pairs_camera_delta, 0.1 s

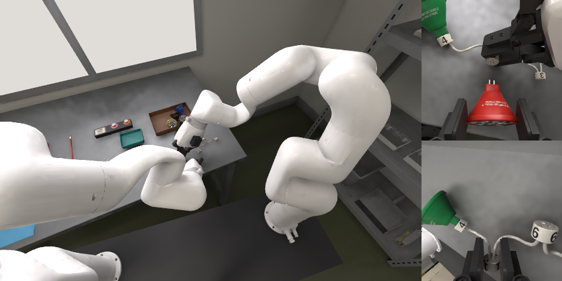R -124 53 769, -46 77 43, 75 8 66, 16. L -90 109 705, -16 -9 98, 73 -68 6, 48. Camera 696, 0 -58 -81

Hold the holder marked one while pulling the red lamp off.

R: position x=+0 y=+1 z=+1 grip=-16 | L: position x=-3 y=-3 z=-8 grip=-9
